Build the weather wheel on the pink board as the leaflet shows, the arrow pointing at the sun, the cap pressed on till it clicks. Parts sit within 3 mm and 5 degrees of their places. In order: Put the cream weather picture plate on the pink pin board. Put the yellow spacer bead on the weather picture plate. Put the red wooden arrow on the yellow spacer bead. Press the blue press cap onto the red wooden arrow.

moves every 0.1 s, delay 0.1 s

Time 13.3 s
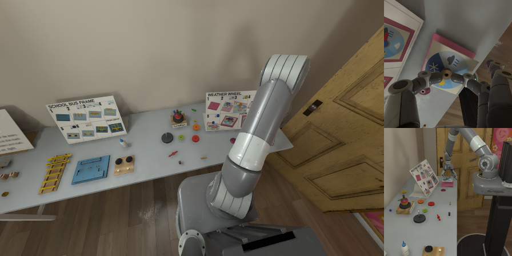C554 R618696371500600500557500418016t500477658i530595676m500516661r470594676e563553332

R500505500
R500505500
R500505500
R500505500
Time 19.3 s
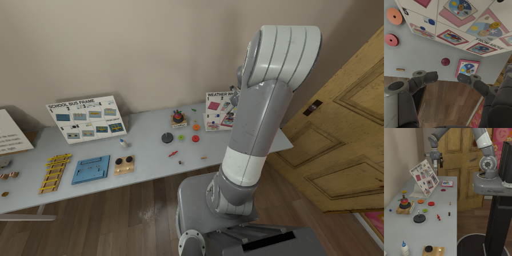C554 R568653388510599501592490537040t500467658i530625657m500530660r470622659e537531309

R455484517500477499500
R455485516500477499500
R455487517500477499500
R455490517500477500500e496501503
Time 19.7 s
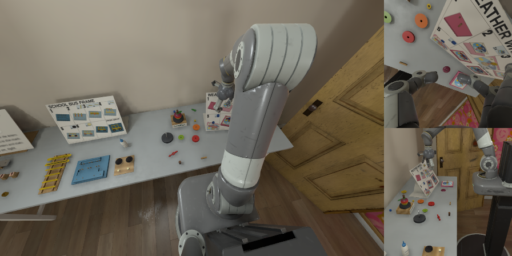C554 R548646396512599505573488568040t500467658i530625657m500530660r470622659e532530306

R454492518500477500500
R455496519500478500500
R453501520500478500500
R454508522500479500500
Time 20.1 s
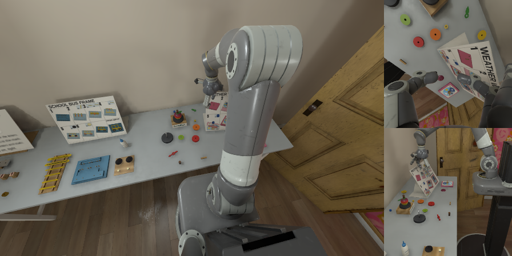C554 R527643404510599508545488589040t500467658i530625657m500530660r470622659e529531309

R456516524500481500500
R461529523499486501500
R467541521498492502500
R476551518498499502500
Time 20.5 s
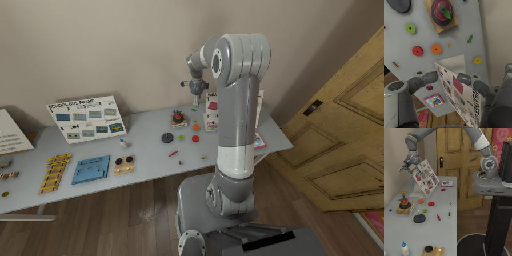C554 R509653414508599508520490597040t500467658i530625657m500530660r470622659e525538321

R486556513498506502500
R495558509499511503500
R501557506499514503500
R505555504499516503500
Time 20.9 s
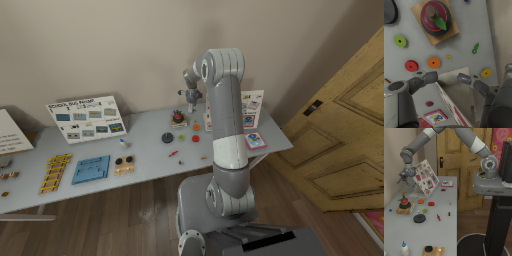C554 R503678420505600504530495595040t500467658i530625657m500530660r470622659e520551337

R507552503499516503500
R507545502499515503500
R508538501500514503500
R507529500500511502500
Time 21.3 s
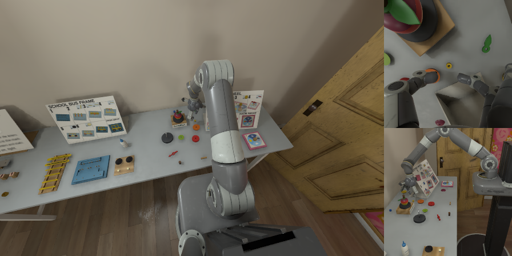C554 R505701421501600500553499585040t500467658i530625657m500530660r470622659e519566349

R505519500500507501500
R502510500501504501500
R501505500
R501502500
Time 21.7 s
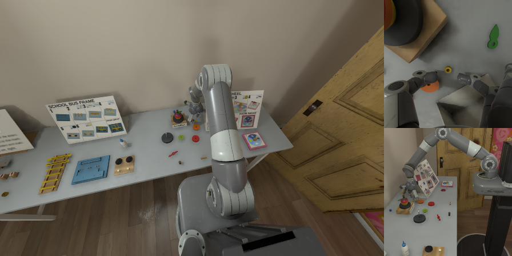C554 R506707421500600500559500581040t500467658i530625657m500530660r470622659e520569351

R501501500
hold
hold
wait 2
R500502500500501500500t500506500m500495500r500503497
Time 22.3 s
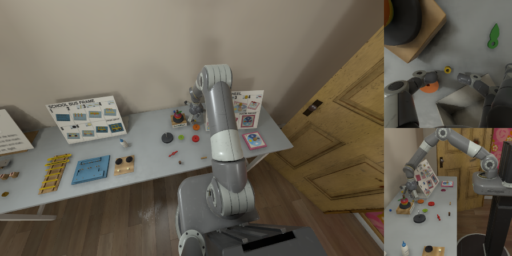C554 R507707421500600500559500581040t500467658i530625657m500530660r470622659e520570351

R500505501e503505503
R500508502m500495500
R501509502t500504500m500495500
R500508500m500495500
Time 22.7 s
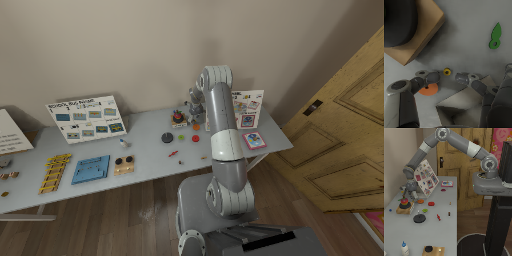C554 R507710421500600500560500580030t500472658i530625657m500525660r470621660e521571352

R500507499t500503500m500495500
R500505500t500503499m500495500
R500503501t500504499m500495500
Rt500504499m500495500
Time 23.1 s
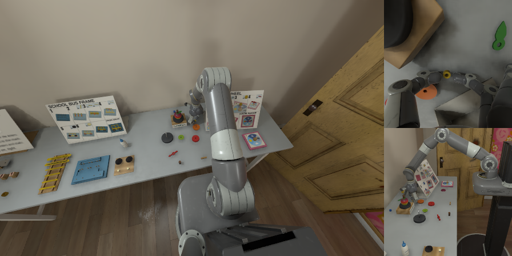C554 R507713421500600500560500580021t500475658i530625657m500519660r470621660e520573353

Rt500504500m500495500
Rt500504500m500495500
Rt500504500m500495500
Rt500504500m500495500
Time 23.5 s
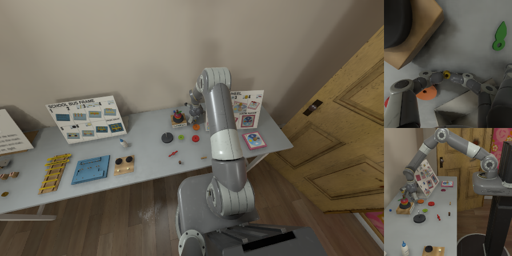C554 R507713422500600500560500580012t500479658i530625657m500514660r470621660e520573353

Rt500501499i500499501m500498499r500503497
Rt500502498i500496504m500495497r500501499
R500500500i500493506r500498501
R500498500500499500500t500504498i500493506m500494497r500497502
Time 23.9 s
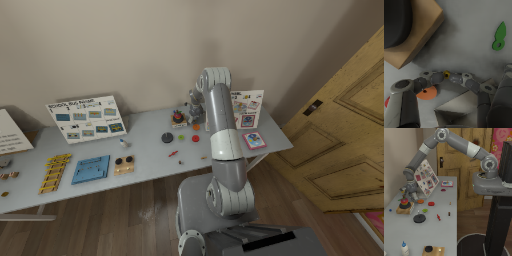C554 R507713422500600500560500580010t500480658i530623658m500513660r470620661e520573353

R499493500500497500500i500493506m500493497r500497502
R498488499500496499500t500505498i500492506m500493497r500498502
R497480500500495499500t500506497i500492506m500492496r500499501
R496472500500492499500r500499501
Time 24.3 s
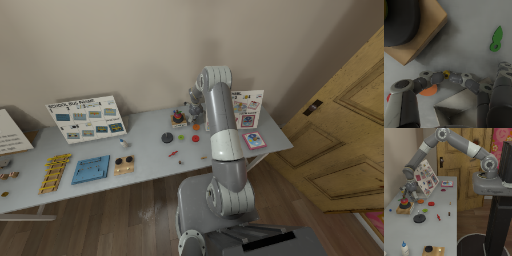C554 R506709421501600500556499583009t500480658i530614666m500512660r470612668e520571352

R496464500500490499500i500494504r500497502
R495460498500490499500
R494456498500489499500i500496503r500497502
R495452498500488498500i500496502r500497502
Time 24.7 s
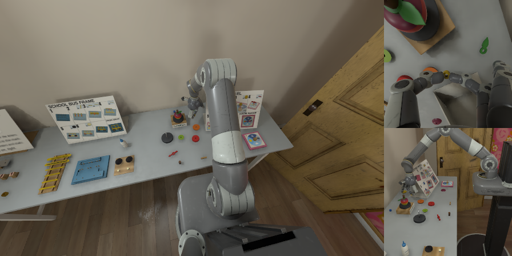C554 R504692421502600501543498590009t500480658i530607671m500512660r470609669e520562346

R498448498500488498500
R500447496500489499500i500500499
R504446494500491499500i500497501
R508447491500493499500i500495502
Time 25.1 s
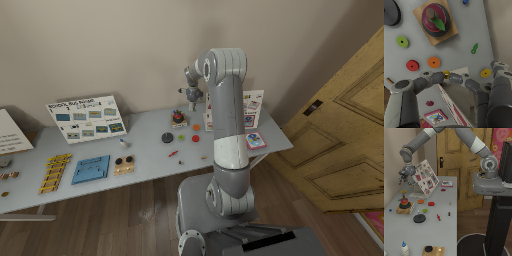C554 R503669420503600503526496596009t500480658i530604672m500512660r470607671e522551337

R515450487500497499500i500493504
R523454484500503499500i500493503
R533462482499508500500
R539472480499512500500
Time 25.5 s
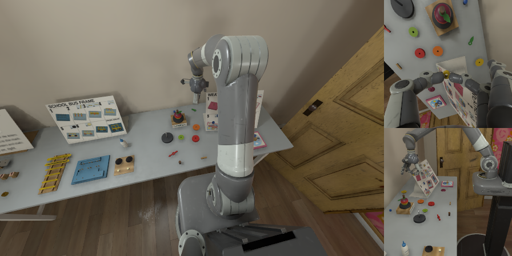C554 R511647414505600505525494597009t500480658i530596676m500512660r470607671e525539323

R542482479499516500500
R544490480499518500500
R545497481499518501500
R546502482499518501500
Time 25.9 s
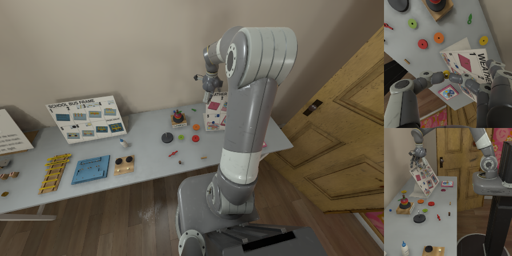C554 R530640404505600503548495588009t500480658i530595676m500512660r470607671e530533312

R547507483499518500500
R545511484499517500500
R545515485499516501500
R546517485500516501500
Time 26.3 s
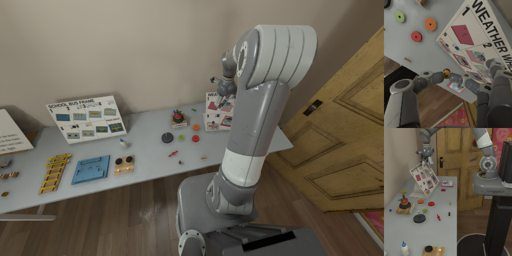C554 R550644397504600501570496572009t500480658i530595676m500512660r470607671e535531308

R545519485500516501500
R543521485500516501500e516503506
R543523486500515500500
R543525486500515500500
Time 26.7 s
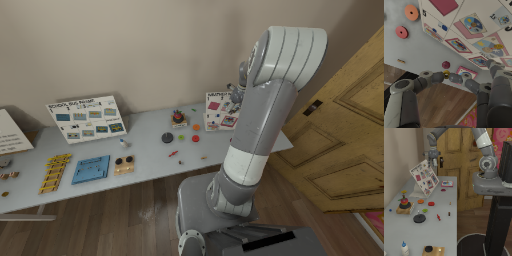C554 R570653390502600500585498552009t500480658i530595676m500512660r470607671e541532310

R541527486500515500500
R541528486500514500500
R540529485500513500500
R539531485501513500500
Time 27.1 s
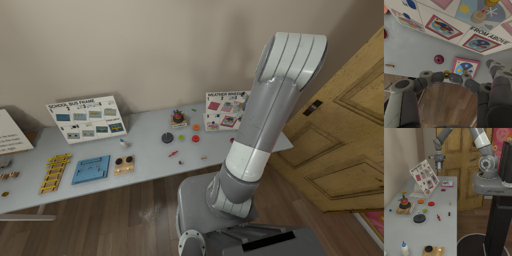C554 R589666383501600499595499532009t500480658i530595676m500512660r470607671e548536315

R538533486501513500500
R536535486501512500500
R535537487501512500500
R532536488500511500500
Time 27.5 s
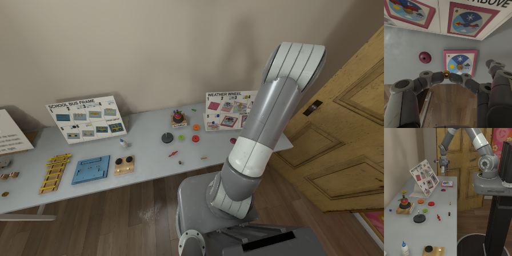C554 R605681377500600499599500513009t500480658i530595676m500512660r470607671e557543322

R527532489500509500500
R521526492501507499500
R514518494501505499500
R508511496501503500500
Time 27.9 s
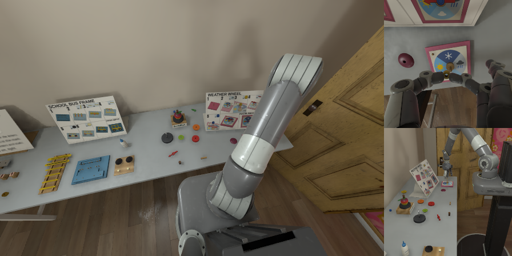C554 R616695373500600499600500500009t500480658i530595676m500512660r470607671e567551328

R504506498
R503502500500501499500
R501501500
hold
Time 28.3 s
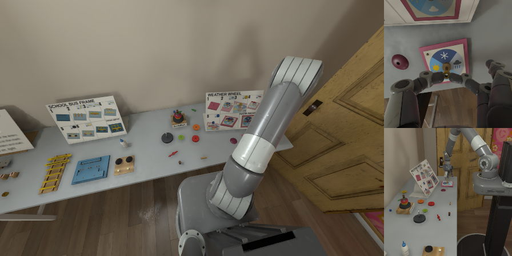C554 R618697372500600500600500497009t500480658i530595676m500512660r470607671e569554329

hold
hold
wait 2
R500500499
R500501498
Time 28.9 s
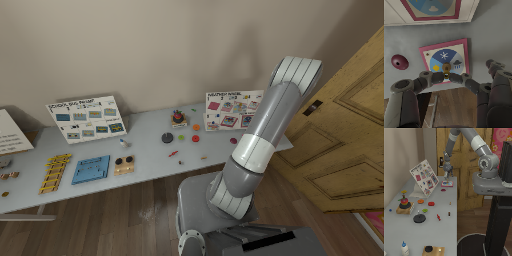C554 R618697372500600500600500497009t500480658i530595676m500512660r470607671e569554329

R500503499
R500505500
R500505500
R500505500
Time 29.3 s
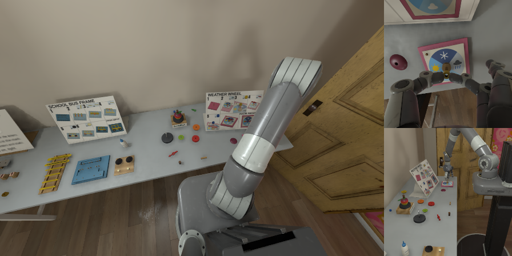C554 R618699371500600500600500497009t500480658i530595676m500512660r470607671e570555330

R500505499
R500505499
R500505499
R500505499
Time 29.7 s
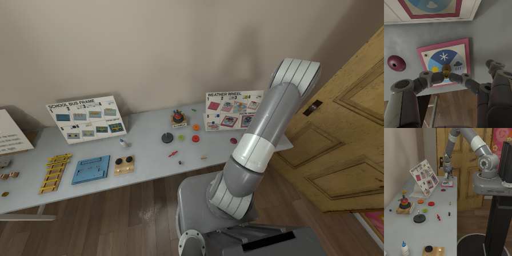C554 R618701372500600500600500497009t500480658i530595676m500512660r470607671e570555330

R500505499
R500505499
R500505499
R500505499
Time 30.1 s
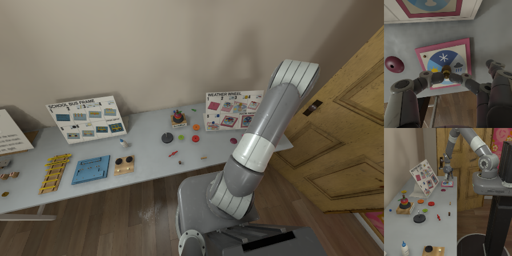C554 R618703372500600500600500497009t500480658i530595676m500512660r470607671e571557331

R500505499
R500505499
hold
hold
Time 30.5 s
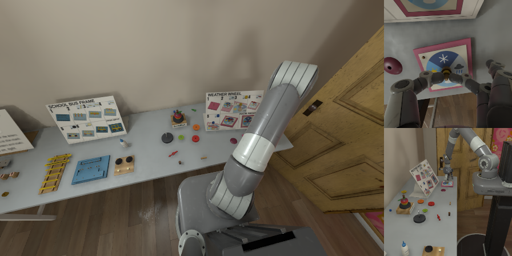C554 R618705372500600500600500497009t500480658i530595676m500512660r470607671e572558332

hold
Rt500503499m500496498
Rt500499500m500499500
Rt500498500m500502500
Rt500497500m500503500
Rt500495500i500504498m500507500r500502499
